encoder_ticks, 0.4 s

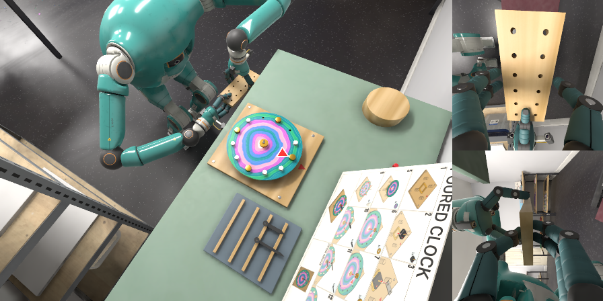R joints 60 63 -42 119 -29 28 -97, 428 4 695, 1 100 1, 2 1 -100, 7, tips 0 -12 145, 12 12 146, -12 12 146. L joints 124 59 -71 124 -83 92 92, 429 76 705, 0 0 -100, 100 -2 0, 85, tips 0 51 146, 12 -51 147, -12 -50 147. Torso joints 196. Base. Camera 910 -452 1594, -34 27 -90, 76 64 -10
2726,2769,1568,3407,1722,2365,943,7,0,-12,145,12,12,146,-12,12,146,3460,2724,1241,3458,1102,3090,3092,85,0,51,146,12,-51,147,-12,-50,147,196,0,0,2048

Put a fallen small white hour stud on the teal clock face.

2725,2767,1569,3406,1723,2366,942,0,0,21,123,12,-14,132,-12,-19,129,3460,2724,1241,3458,1102,3090,3092,75,0,48,146,12,-42,147,-12,-47,147,196,0,0,2048
